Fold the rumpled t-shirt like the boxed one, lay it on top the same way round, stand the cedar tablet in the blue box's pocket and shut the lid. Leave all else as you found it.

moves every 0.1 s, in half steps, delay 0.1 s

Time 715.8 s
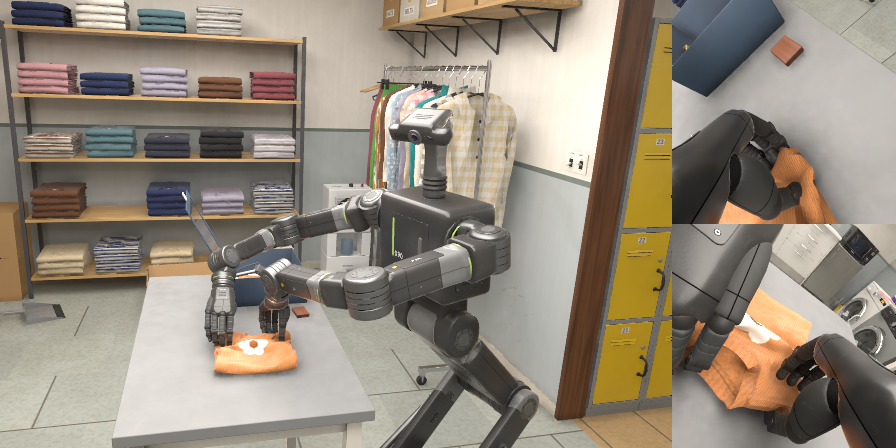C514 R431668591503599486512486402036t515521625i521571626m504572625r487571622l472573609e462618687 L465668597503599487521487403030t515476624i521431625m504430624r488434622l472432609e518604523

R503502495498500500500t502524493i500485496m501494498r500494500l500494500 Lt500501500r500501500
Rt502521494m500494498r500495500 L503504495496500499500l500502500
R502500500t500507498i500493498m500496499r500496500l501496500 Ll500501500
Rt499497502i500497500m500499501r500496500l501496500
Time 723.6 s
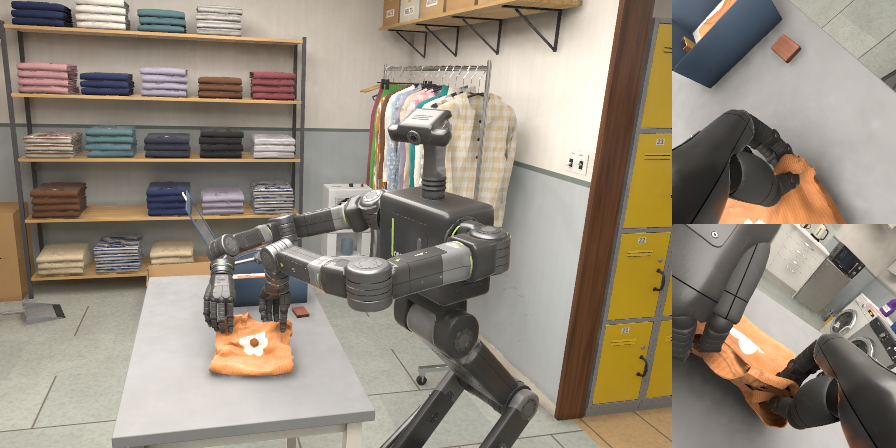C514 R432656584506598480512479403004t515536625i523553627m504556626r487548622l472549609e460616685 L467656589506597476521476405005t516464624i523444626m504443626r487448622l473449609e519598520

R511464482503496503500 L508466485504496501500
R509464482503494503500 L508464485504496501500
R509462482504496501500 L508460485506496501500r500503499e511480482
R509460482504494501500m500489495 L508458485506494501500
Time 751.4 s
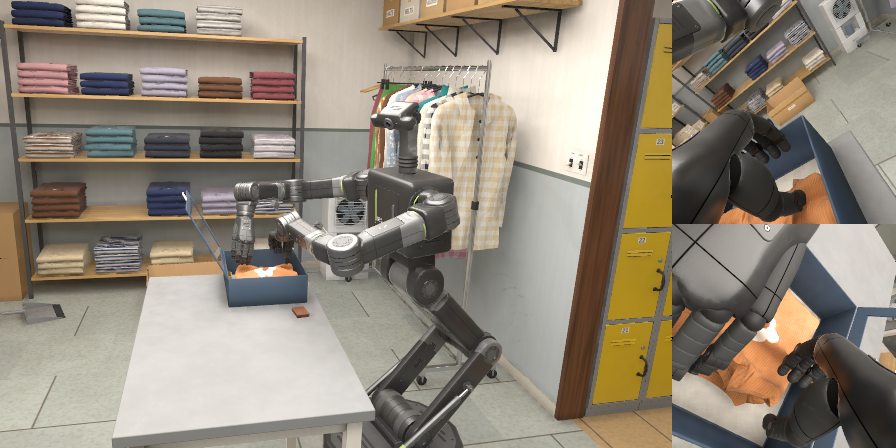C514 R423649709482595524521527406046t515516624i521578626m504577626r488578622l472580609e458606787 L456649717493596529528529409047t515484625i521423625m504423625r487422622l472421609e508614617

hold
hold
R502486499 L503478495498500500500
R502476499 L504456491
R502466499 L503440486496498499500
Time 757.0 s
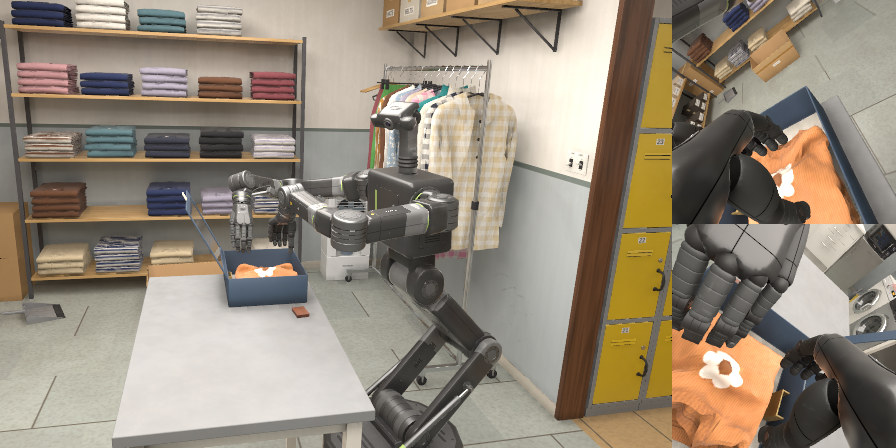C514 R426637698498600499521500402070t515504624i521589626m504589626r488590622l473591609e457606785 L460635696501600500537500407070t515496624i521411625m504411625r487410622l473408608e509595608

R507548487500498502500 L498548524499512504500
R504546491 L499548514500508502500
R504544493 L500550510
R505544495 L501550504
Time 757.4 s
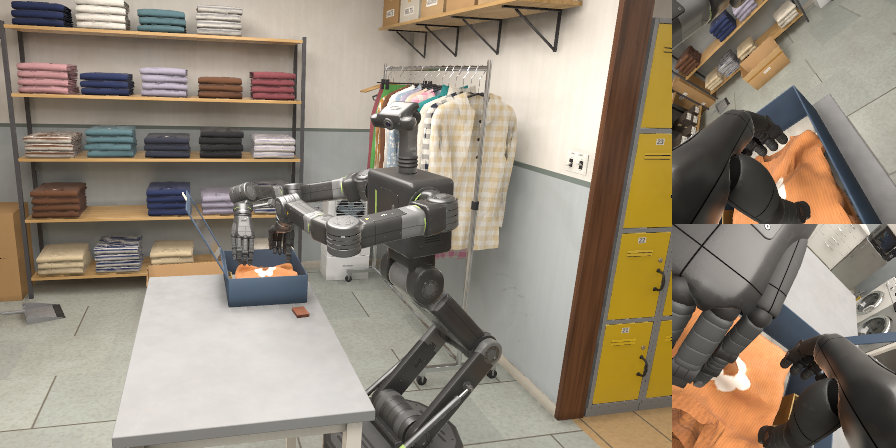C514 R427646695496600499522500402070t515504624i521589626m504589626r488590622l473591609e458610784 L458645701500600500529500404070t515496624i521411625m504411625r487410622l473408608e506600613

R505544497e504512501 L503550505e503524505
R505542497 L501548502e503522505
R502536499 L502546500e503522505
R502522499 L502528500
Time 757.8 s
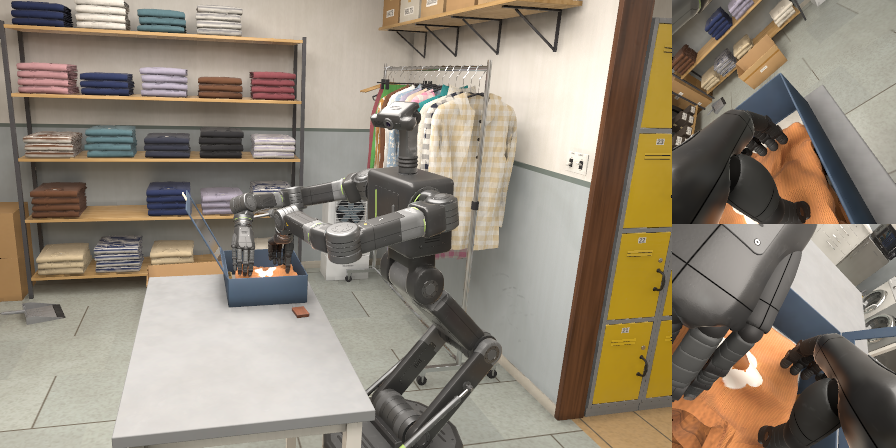C514 R427655694496600499522500402070t515504624i521589626m504589626r488590622l473591609e459613784 L458655702500600499529499404070t515496624i521411625m504411625r487410622l473408608e507606615

hold
hold
L502498499
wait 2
R502500499
L502500499
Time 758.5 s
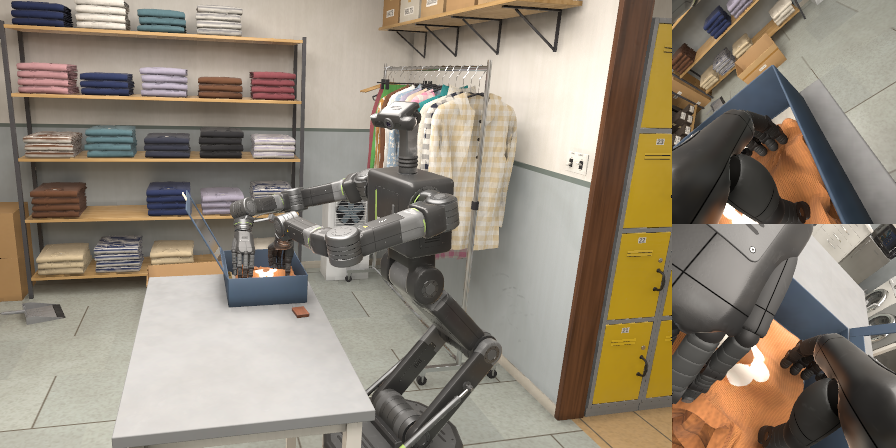C514 R427658694496600499522500402070t515504624i521589626m504589626r488590622l473591609e459614784 L458659702500600499529499404070t515496624i521411625m504411625r487410622l473408608e507608615

R502502499 L502502499
R502502500
R502504500
R502504499 L502500499
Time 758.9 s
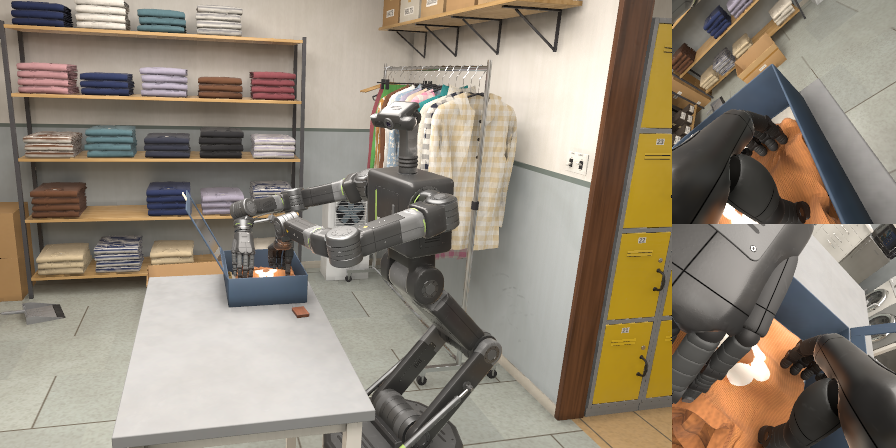C514 R427659694496600499522500402070t515504624i521589626m504589626r488590622l473591609e459615784 L458659702500600500529500404070t515496624i521411625m504411625r487410622l473408608e507608615

R502504499 L502502499
R502504499
hold
R502502499 L502500500
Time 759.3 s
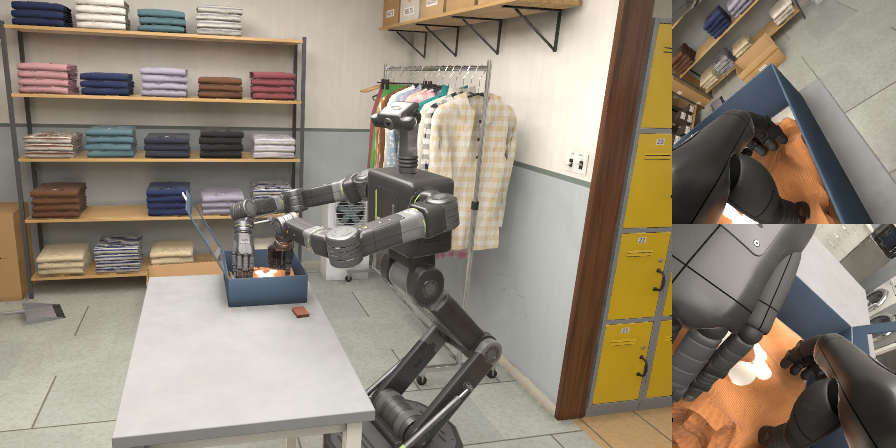C514 R427660694496600499522500402070t515504624i521589626m504589626r488590622l473591609e459615784 L458659702500600499529500404071t515496624i521411625m504411625r487410622l473408608e507608615

Rm500501500
hold
Rt501500500 L502500499t500500501
Ri500500499 Lm500499500
Li499499501
hold
Ri500501500 Lt501496500i500505500m500502500r500505500l500505501
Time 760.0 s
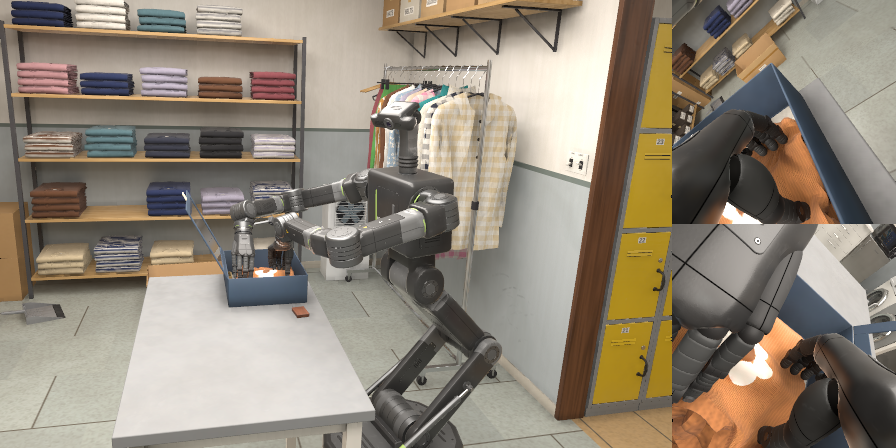C514 R427661694496600499522500402071t515503624i521589625m504590625r488590622l473591609e459615784 L458659702500600499529499404071t515496625i521410625m504410625r487410622l473408608e507608615

Rt500501500 Lt501485500i500511500m500505500r500506500l500506501
Lt501474498i500515499m500508499
Rm501500499 Lt501477497i500513499m500508499r500504500l500504500
Lt501486497i500511498m500510499r500508500l500507500
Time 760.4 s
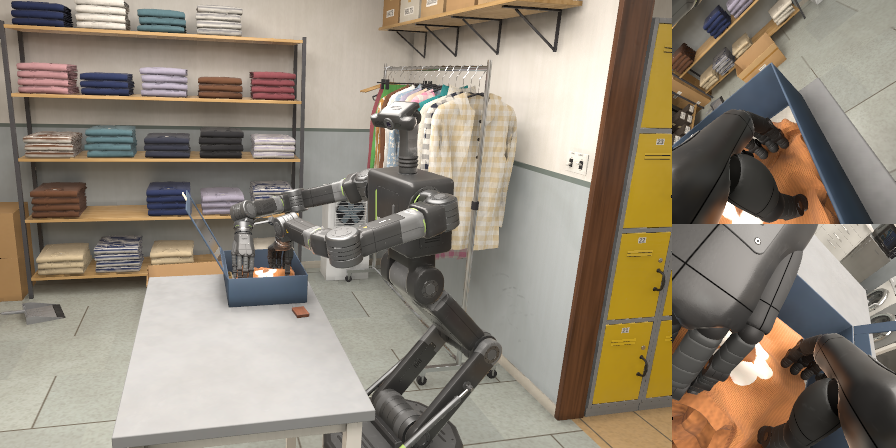C514 R427661694496600499522500402071t515504624i521590625m504590625r488590622l473591609e459615784 L458660702500600499529499404052t515484625i521420626m504414625r487416622l473414609e507608615

Ri500500501 Li500509499m500511500r500513500l500512500
Lt500499500m500509500r500513500l500512500
Rm500500501 Lt500502500i500503500r500509500l500509500
Ri500499500m499500501 Lm500504500r500506500l500506500
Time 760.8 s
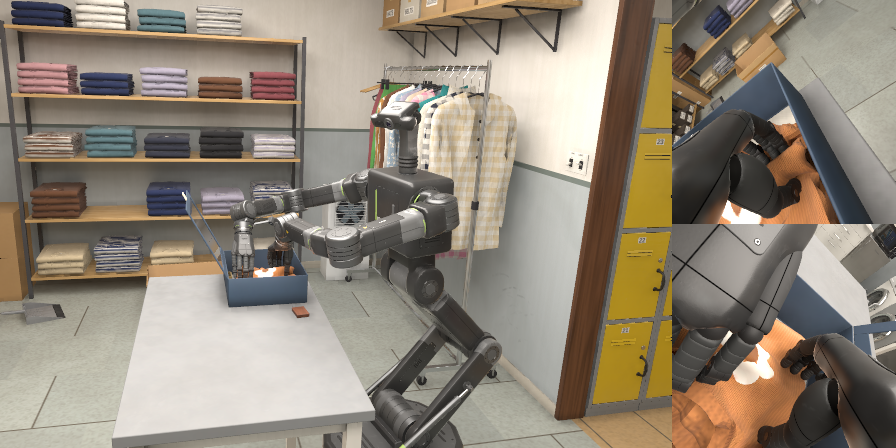C514 R427661694496600499522500402071t515504624i521590626m505590624r488590622l473591609e459615784 L458660702500600499529499404029t516472623i521431624m504426625r487428622l473426609e507608615

Rt500501501 Lt499502500r500504500l500504500
Lt499502501i500500501
Lt499503501l500502500
Rt500499500i500501500 Lt500502501r500502500
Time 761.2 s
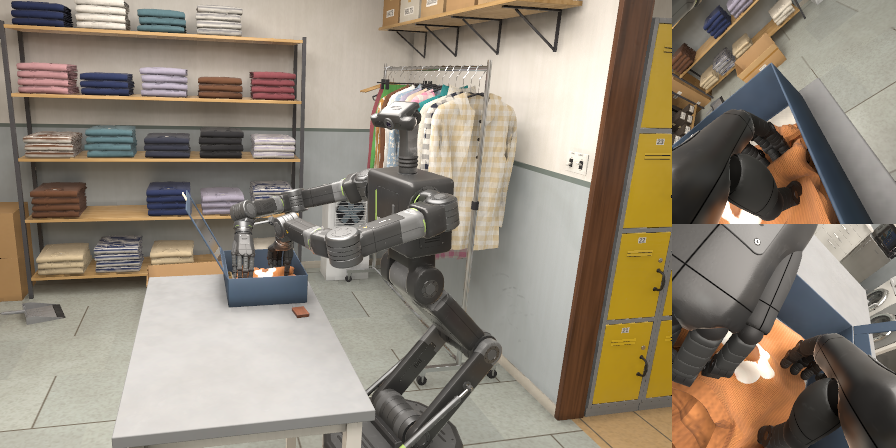C514 R427661694496600499522500402071t515504625i521589626m504590625r488590622l473591609e459615784 L458660702500600500529500404030t515476623i520432625m504429625r487434622l473432609e507608615

Rt500508500i500496500m500497500r500495500l500496500 Lm500502500l500502500
Rt501519499i500490500m500494499 L502500499
Rt502528497i500485500m500492499 Li500501500r500502500
Rt501520497i500488499m500492499r500494500l499497499 Ll500501500
Rt500510498i500489499m500490500r500490500l499493499
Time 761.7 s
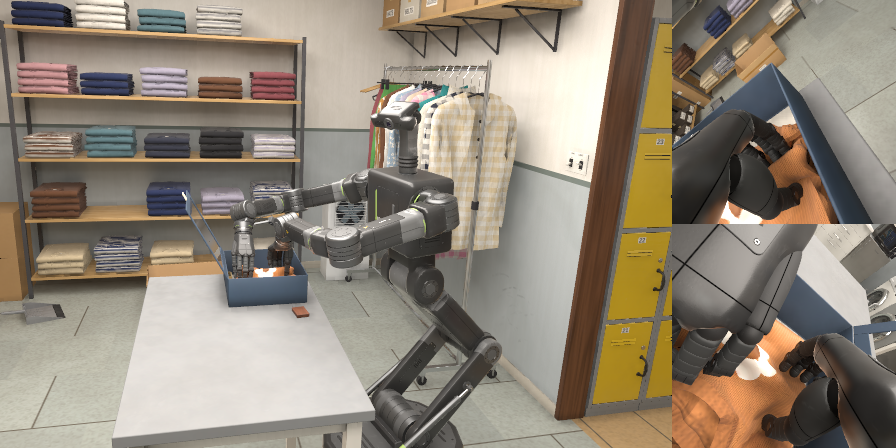C514 R427661694496600499522500402048t516520624i521582626m504584625r488585622l473584611e459615784 L458660702500600500529500404031t515477624i520432625m504430625r487436622l473434609e507608615

Rt499500500m500491500r500487500l499489498
Rt499497501r500489500l500491499
Rt500496501i500497500m500495500r500492500l500493500
Rr500495500 Lm500502500
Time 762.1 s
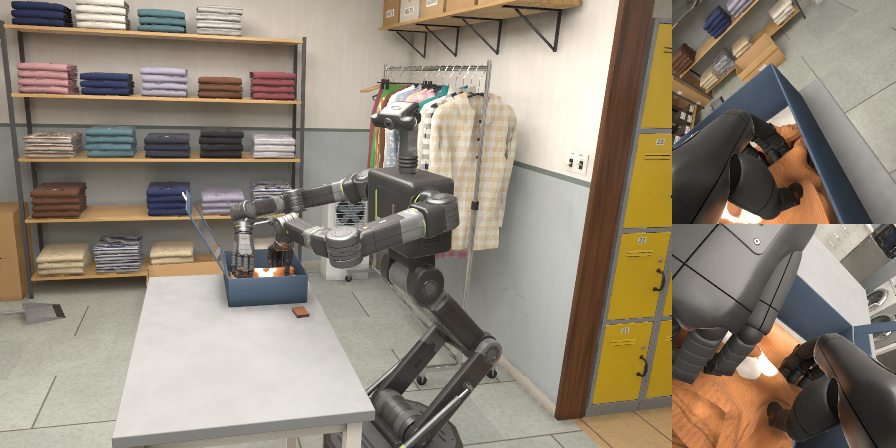C514 R427661694496600499522500402030t516528623i521572625m504574624r488572622l472573609e459615784 L458660702500600500529500404030t515477624i520433625m504430625r487437622l473435609e507608615

Rt500497500r500496500l500497500
Rm500498500l500498500
Rr500498500 Ll500501500
Rt499498501l500499500
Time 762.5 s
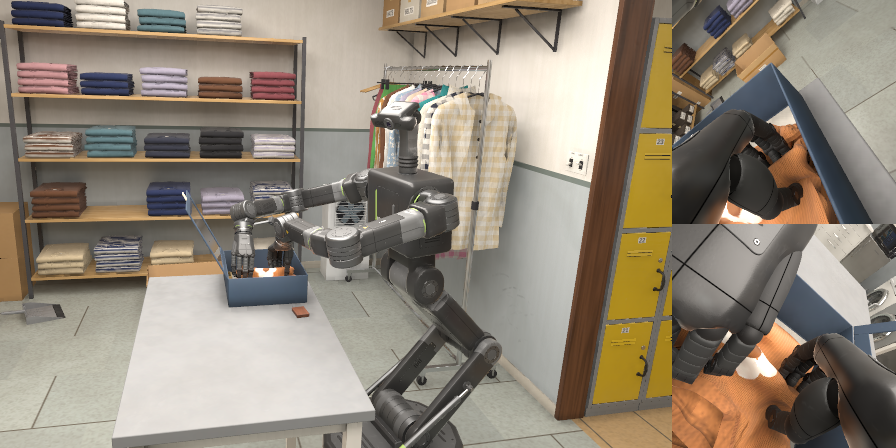C514 R427661694496600499522500402031t516525623i521571625m504570625r488566622l472568610e459615784 L458660702500600500529500404030t515477624i520433625m504431625r487437622l472436609e507608615

Lr500501499
hold
Rr500499500l500499500
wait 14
Li501501500
hold
R502500500
L502500499
R502502500 L502502499
Rt500499500
L502502499
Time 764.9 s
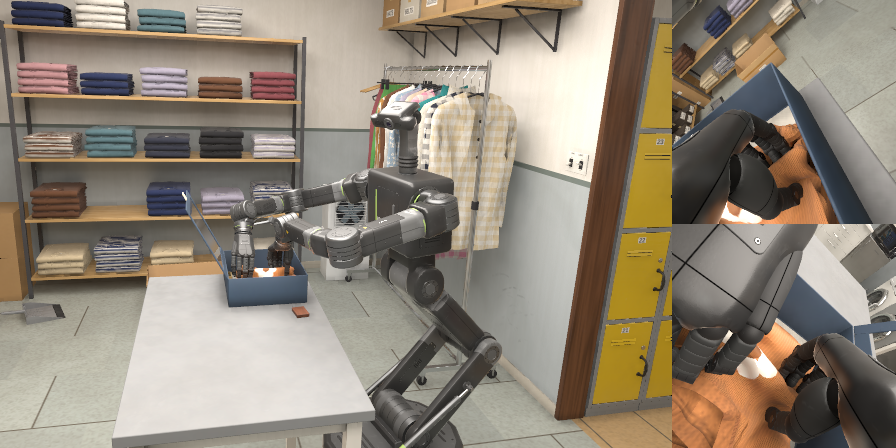C514 R427661694496600499522500402032t515524624i521571625m504570625r488566622l472567609e459615784 L458660702500600500529500404030t515477624i521433625m504431625r487438621l472436609e507608615

R502502499
L502502499
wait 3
Rt500498501i500501501m500501501r500501500l500501500 Lt500502501i500499501m500499501r500498501l500498500
Rt500487502i500512503m500513503r499514502l500511500 Lt499513502i500486502m500487502r500484503l499486501
Rt500472501i500524502m500528502r500532502l499526498 Lt500528501i500470501m500476502r500467503l498470498
Rt500467498i500533498m500527501r500536499l499530495 Lt500532498i500466498m500470500r501465500l498468495
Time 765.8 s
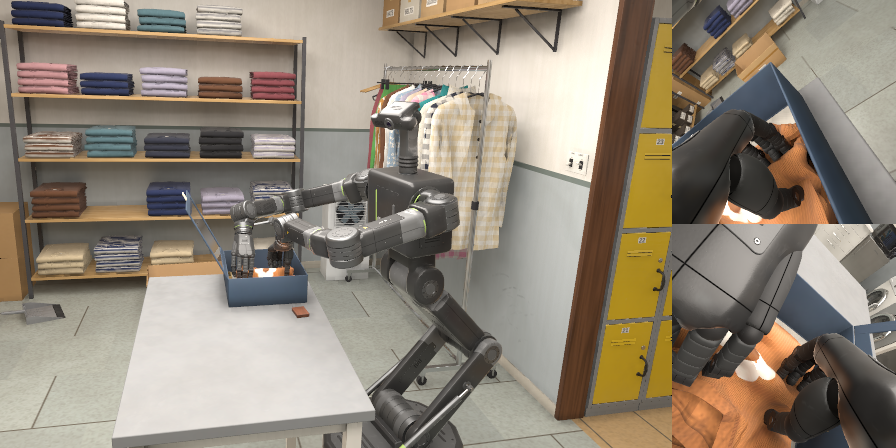C514 R427661694496600499522500402044t515518626i521576627m504577627r487574624l472574610e459616784 L458660702500600500529500404043t515483626i521425627m504425627r487428624l472427610e507608615

Rt500471495i500529495m500527497l500523494 Lt500527495i500472495m500472498l500479494
Rt500480494i500521493m500520496r500512497l501512495 Lt500519495i500481494m500476496r500485497l502488494
Rt500486495i500512495m500516496l501506497 Lt500512496i500487495m500483496
Rm501509497 Lt500503499m500489497
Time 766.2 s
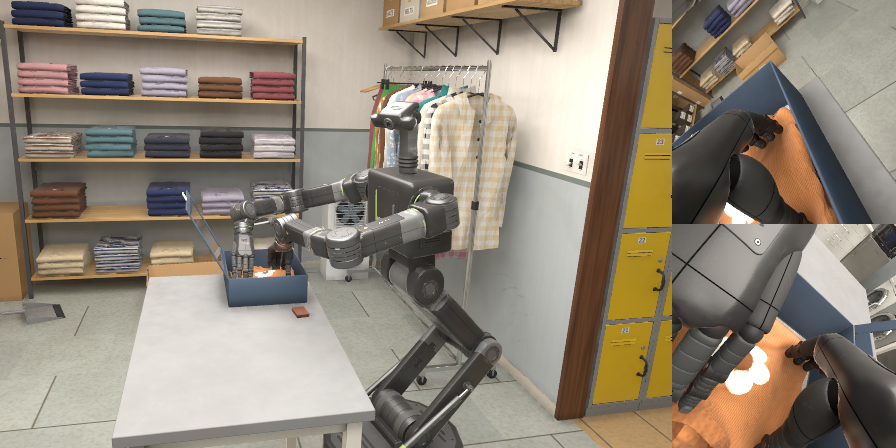C514 R427661694496600499522500402096t515486622i521608623m504609624r487605622l472602604e459616784 L458660702500600500529500404096t515516621i521391623m504390625r488396622l472399604e507609615

Lt500498501i500503502m500496499
Rt501498499i501504498m501501500 Lt500495502i500507503m500506502
Rt501501500i501502499m500498501 Lt500495502i500507503m500509502
Rt501503501m500497502 Lm500508502
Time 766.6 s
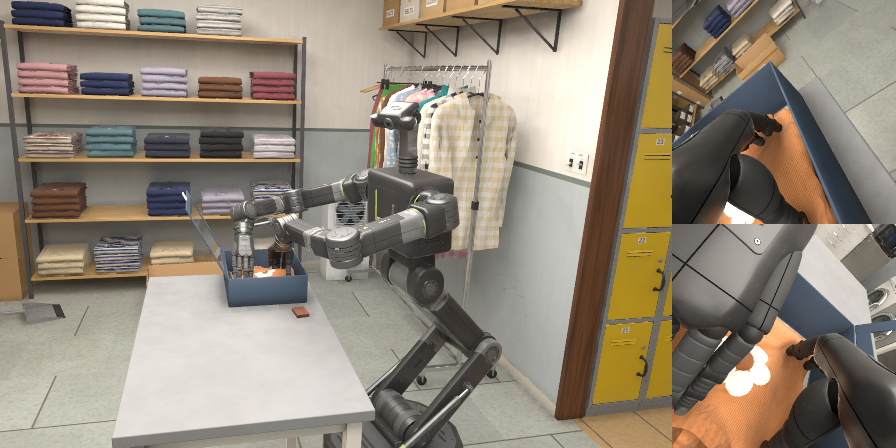C514 R427661694496600499522500402096t515480620i521610622m504614623r487606621l472604603e459616784 L458660702500600500529500404096t515515622i521392623m504387624r487393622l473398604e507609615

R502500499t500504502i500501500m500496502
Rt500505502m500495502 L502500499i500502501m500503501
Rt500507502i501500500m500495501 L502502499
R502500500t500507502i500499501m500495501 Lm500502500
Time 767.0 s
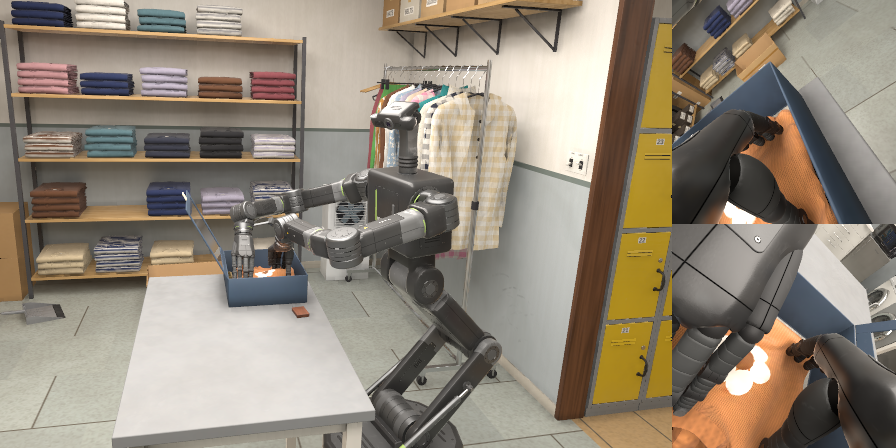C514 R427662694496600499522500402096t515484621i521610622m504610625r487606621l472604603e459616784 L458660702500600500529500404096t515513623i521394624m504393625r487393622l473398603e507609615

Rt500507502i500498501m500495501 L502502499m500502500
R502502500t500506502i500497501 L502502499
R502502499t500507502i500497501
Rt500507502m500497500
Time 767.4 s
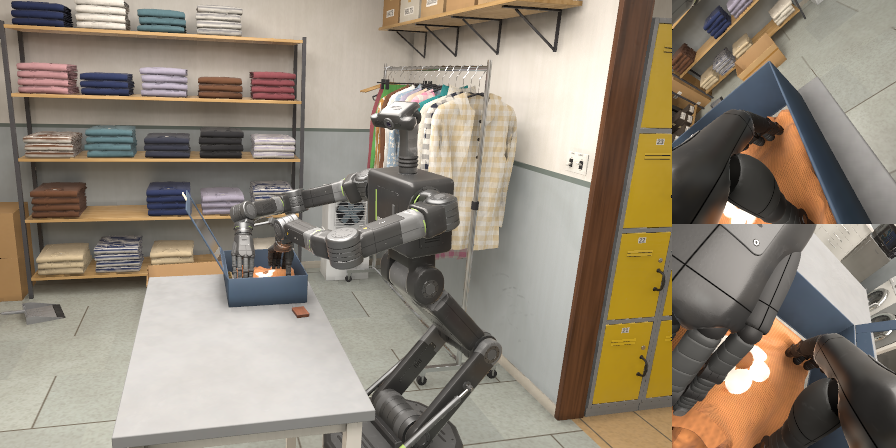C514 R427662694496600499522500402096t515488623i521608623m504607625r487606621l472604603e460616784 L458661702500600500529500404096t515513623i521394624m504393625r487393622l473398603e507609615

R502500499i500498501 L502502499t500499500m500502501
Rt501507502i500498501 L502502499500500500500
Ri500497501
R502502499m499498500
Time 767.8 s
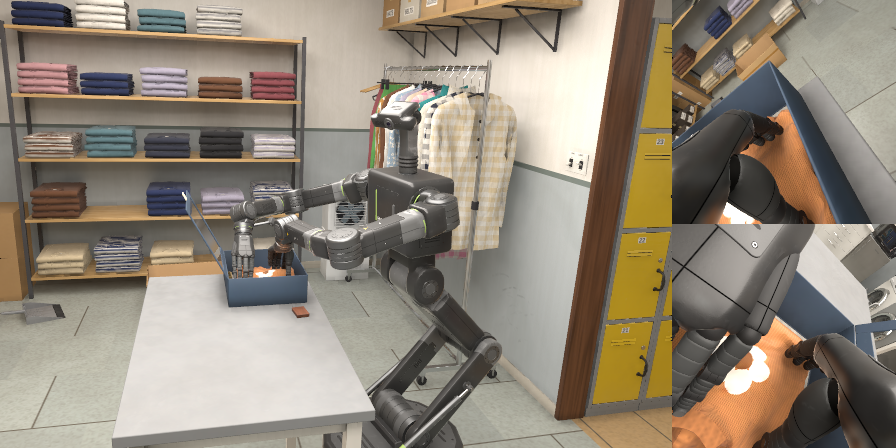C514 R427661694496600499522500402096t515490624i521607624m504606625r487606621l472604603e459616784 L458661703500600500529500404096t515513623i521394624m504393625r487393622l473398603e507609615

hold
Rt500504500
R502500499t500503500m500500501 L502502499
Rt500502500 Lt501498500m500503500
Rt500501500
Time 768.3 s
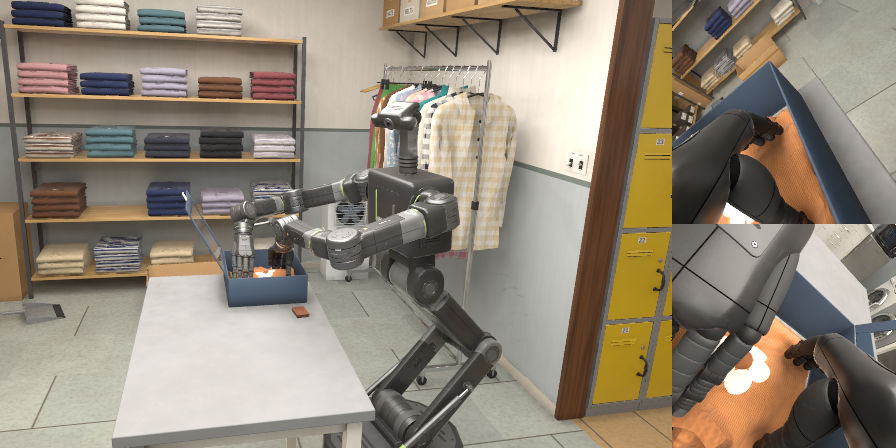C514 R427661694496600499522500402096t515491623i521606624m504605626r487606621l472604603e459616784 L458661702500600500529500404096t515512623i521394624m504393625r487393622l473397603e507609615

hold
Ri500498500
Ri500497501m500501500 Lt500498501
Ri500496501 Lm500502501
R502502500i500496501 Lt500496501
Rt501501500i500495501m501501499 L502502499i499500500
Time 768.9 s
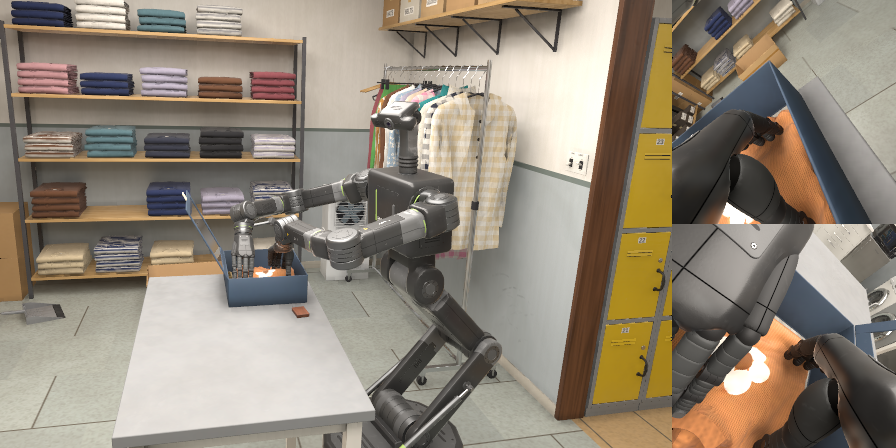C514 R427661694496600499522500402096t515491623i521603625m504606626r487606621l472604603e459616784 L458661702500600500529500404096t516510623i521394624m504394625r487393622l473397603e507609615

Ri500495501 Lt500498500
R502500499i500495501
Ri500495502 Li501500500
Ri500494502
R502502499
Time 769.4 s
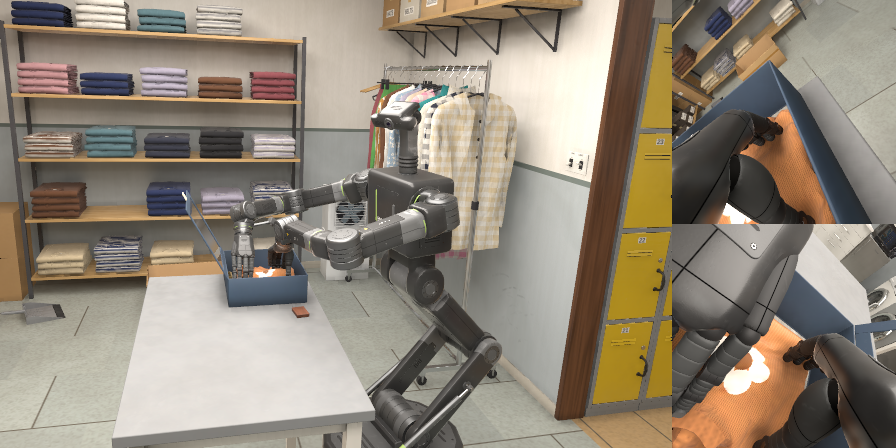C514 R427661694496600499522500402096t516491623i521600626m504606625r487606621l472604603e459616784 L458661702500600500529500404096t516509623i521394624m504393625r487393622l473397603e507609615

Ri500494501
R502502500i500495501
Ri500496501m499501501
hold
Rt500502500
hold
Ri500497500
Rm500500499
Ri500498500 Li500499500
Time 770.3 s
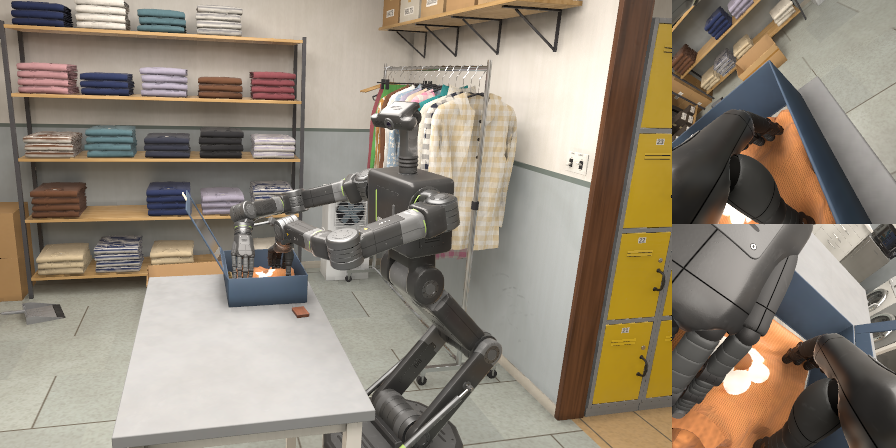C514 R427661694496600499522499402096t516491623i521598626m504607626r487606621l472604603e459616784 L458661702500600500529500404096t516509623i521395624m504394625r487393622l473397603e507609615

hold
Lm500503500
Ri500497501
Ri499496501m500499500
hold
Ri500496501
Ri500496501 L502502499i500501500
hold
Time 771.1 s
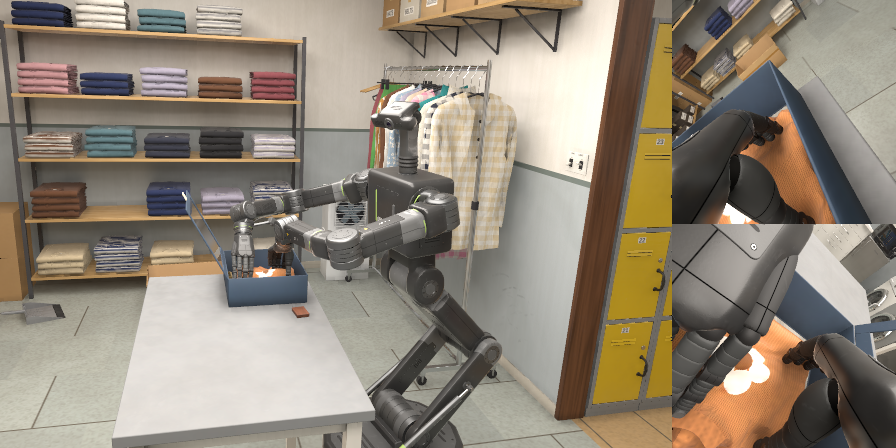C514 R427661694496600499522499402096t516491623i521598626m504606625r487606621l472604603e459616784 L458661702500600500529500404096t515509623i521394624m504394625r487393622l473397603e507609615

Ri500496501
hold
Lm500502501
hold
Ri500497500 Li500502501
hold
Ri500498500 Li500503500
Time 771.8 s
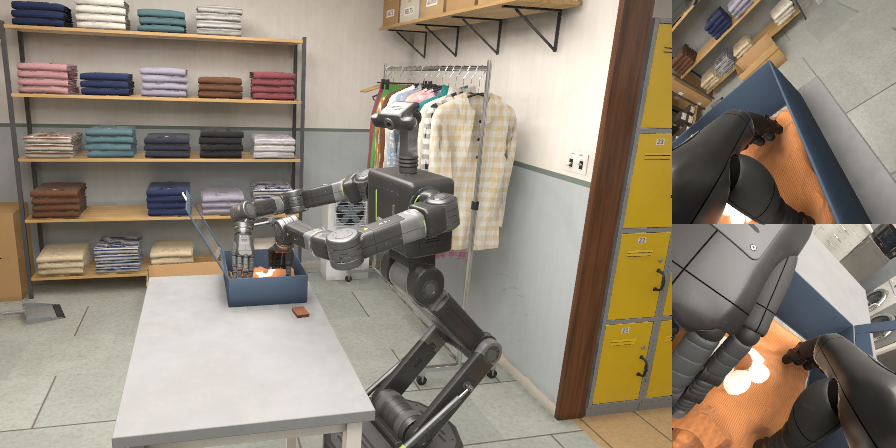C514 R427661694496600499522499402095t516491623i521598626m504606625r487606621l472604603e459616784 L458661702500600500529500404096t515509623i521394624m504394625r487393622l473397603e507610615

Li500504500
Ri500497501 Li500504501m499502500
Ri500496501 Li500504501
Li500506502
Rm500500501 Li500507502
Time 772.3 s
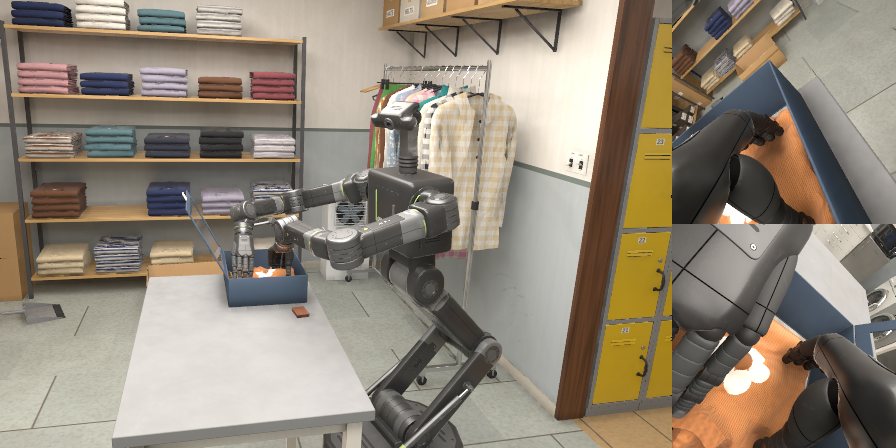C514 R427661694496600499522499402095t516491623i521598626m504606625r487606621l472604603e459616784 L458661703500600500529501404096t515509623i521397624m504394625r487393622l473397603e507610615

Ri500496501 Li500508502
Li500508502
Ri500495501 Li500508502m500501501
hold
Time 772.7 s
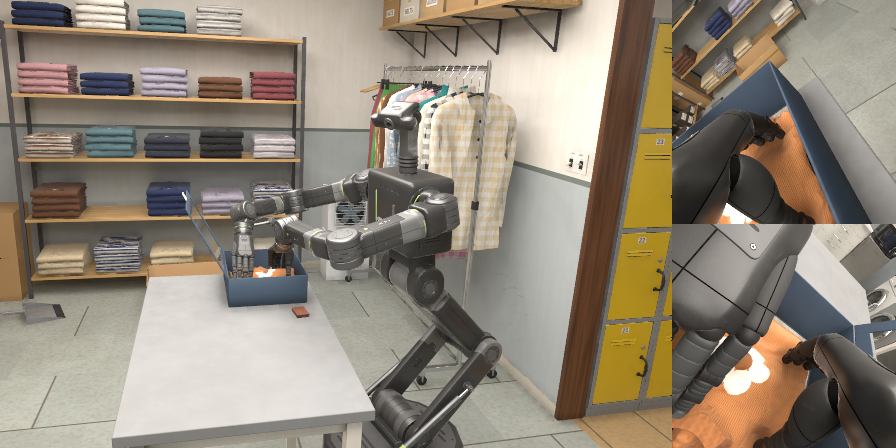C514 R427661694496600499522499402095t516491623i521598626m504606626r487606621l472604603e459616784 L458661703500600501529501404096t515509623i521402626m504394625r487393622l473397603e507610615

Ri500496501
Rm500500499 Li500506501
hold
Rm501500499
R502496500i500497500 L503498497m501500500
R502488500i500498500 L503490497i500504501
R502478500 L502480499
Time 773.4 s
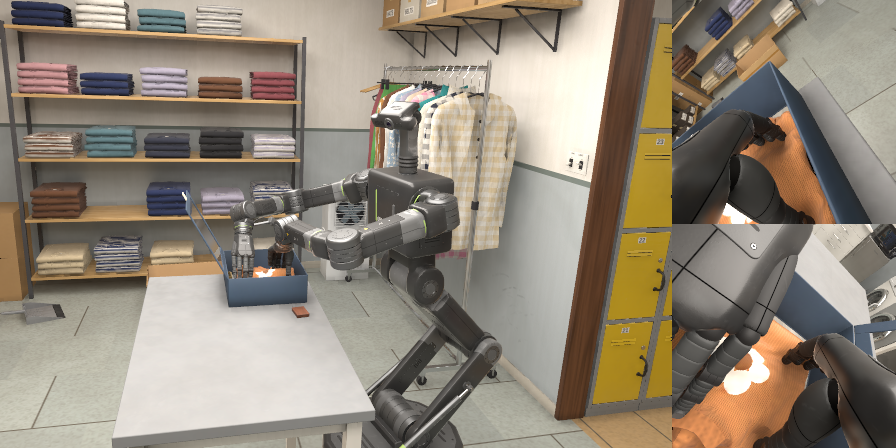C514 R427661694496600499522499402094t516492623i521596626m504606625r487606621l472604603e459616784 L458661702500600501529501404094t515509623i521405627m504394626r487393622l473397603e507610615

R502470499 L504470499t500500501m500500499
R504464499t499497501i500504500m499500501 L504464501t500503500i500501500
R504464499t499496500i500509498 L502462499t500503500i500490498m499499500
R502462499i500509498 L502462500i500487497
